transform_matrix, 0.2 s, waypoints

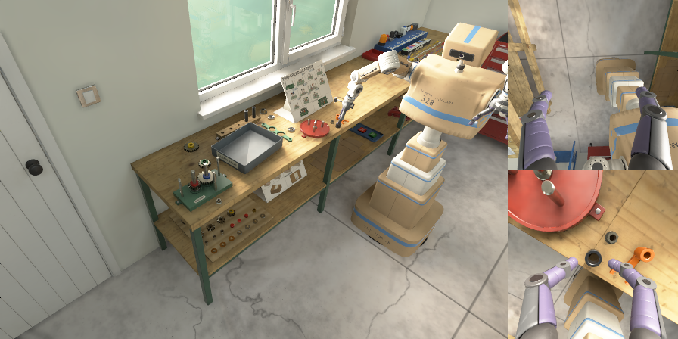R 303 -456 55, 10 -18 -98, -86 -51 0, 46, tips 0 -32 146, 0 31 146. L 328 282 366, 0 0 -100, 0 -100 0, 126, tips 0 75 146, 0 -74 147. Base. Camera 1867 431 1151, -51 -55 -66, -73 68 0
right matrix: 0.496 -0.862 0.104 0.303 -0.843 -0.507 -0.181 -0.456 0.209 0.002 -0.978 0.055; gripper: 0.046; thumb: 0.000 -0.032 0.146; index: 0.000 0.031 0.146
left matrix: 1.000 0.000 -0.002 0.328 0.000 -1.000 -0.001 0.282 -0.002 0.001 -1.000 0.366; gripper: 0.126; thumb: 0.000 0.075 0.146; index: 0.000 -0.074 0.147
base: 0.000 0.000 0.000

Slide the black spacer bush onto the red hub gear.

right matrix: 0.490 -0.865 0.109 0.303 -0.845 -0.502 -0.186 -0.456 0.215 -0.001 -0.977 0.025; gripper: 0.047; thumb: 0.000 -0.033 0.145
left matrix: 1.000 0.000 -0.001 0.329 0.000 -1.000 -0.001 0.282 -0.001 0.001 -1.000 0.366
